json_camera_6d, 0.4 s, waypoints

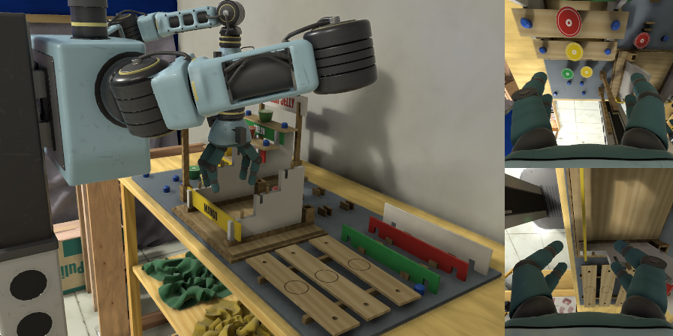R -47 25 951, -2 95 32, 85 -16 51, 69, tips 19 -43 131, 19 42 131, -19 43 131, -19 -43 131. L -64 -202 1268, -3 95 31, 55 28 -79, 112, tips 19 66 131, 19 -66 131, -19 -66 131, -19 66 131. Base. Camera 477, 3 -95 -31
{"right": {"position": [-0.047, 0.025, 0.951], "rotation": [-0.531, -0.284, 0.798, 0.847, -0.157, 0.508], "gripper": 0.069, "thumb": [0.019, -0.043, 0.131], "index": [0.019, 0.042, 0.131], "middle": [-0.019, 0.043, 0.131], "ring": [-0.019, -0.043, 0.131]}, "left": {"position": [-0.064, -0.202, 1.268], "rotation": [0.837, -0.147, 0.527, 0.546, 0.275, -0.791], "gripper": 0.112, "thumb": [0.019, 0.066, 0.131], "index": [0.019, -0.066, 0.131], "middle": [-0.019, -0.066, 0.131], "ring": [-0.019, 0.066, 0.131]}, "base": [0.000, 0.000, 0.000]}

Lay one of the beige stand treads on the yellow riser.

{"right": {"position": [0.079, 0.073, 0.864], "rotation": [-0.510, -0.283, 0.812, 0.860, -0.142, 0.490], "gripper": 0.070, "thumb": [0.019, -0.044, 0.131], "index": [0.019, 0.043, 0.131], "middle": [-0.019, 0.043, 0.131], "ring": [-0.019, -0.044, 0.131]}, "left": {"position": [-0.064, -0.202, 1.267], "rotation": [0.837, -0.147, 0.527, 0.546, 0.277, -0.790], "gripper": 0.112, "thumb": [0.019, 0.066, 0.131], "index": [0.019, -0.066, 0.131], "middle": [-0.019, -0.066, 0.131], "ring": [-0.019, 0.066, 0.131]}, "base": [0.000, 0.000, 0.000]}
